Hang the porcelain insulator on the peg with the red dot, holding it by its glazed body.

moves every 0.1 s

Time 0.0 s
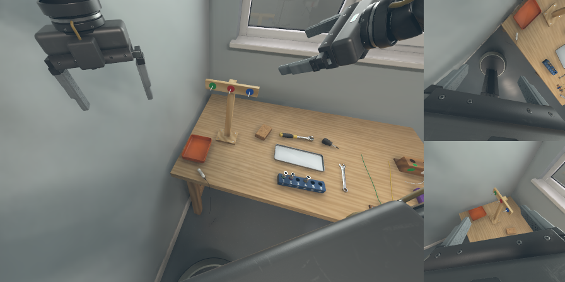C549 R548539351452553570559461571110e639506280 L454552320500600500596500529110e424469258

hold
R500502500 L500502500
R500507500e500508500 L500508500e500508500
R500515500e500516500 L500515500e500516500
R500522500e500522500 L500522500e500522500
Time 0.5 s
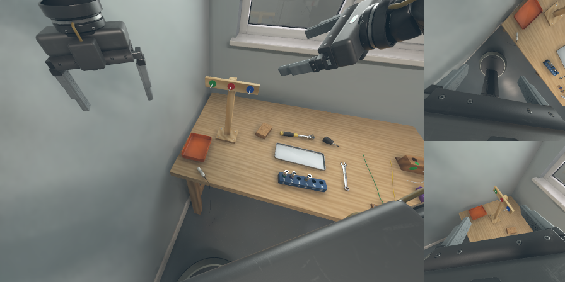C549 R548540351452553570559461571110e639506281 L454552320500600500596500529110e424469259

R500527500e500523501 L500527500e498523502
R500527500e500524502 L499527500e498523502
R499523500e500522501 L499522500e499521500
R499520500e500521500 L500520500e500521499
R500521499e500521500 L500521499e500521500
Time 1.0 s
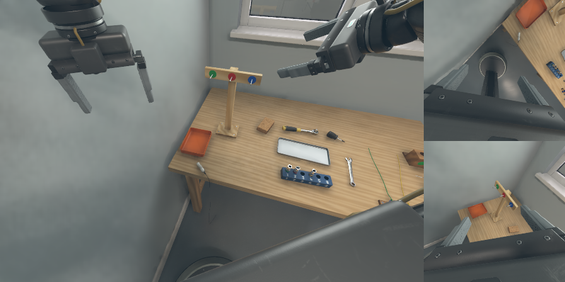C549 R547541351452553570559461571110e639506281 L454554320500600500596500529110e423468259

R500520499e500521499 L500520499e500521500
R500520500e500521499 L500520500e500521499
R500521500e500521500 L500521500e501522499
R500519500e500521499 L500519500e501521499
R500514500e499518498 L500514500e502519497
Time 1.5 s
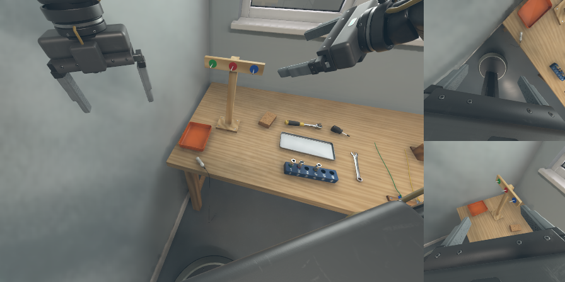C549 R548541351452553570559461571110e639506281 L454553320500600500596500529110e423468259

L500507500
R500501499
hold
hold
hold
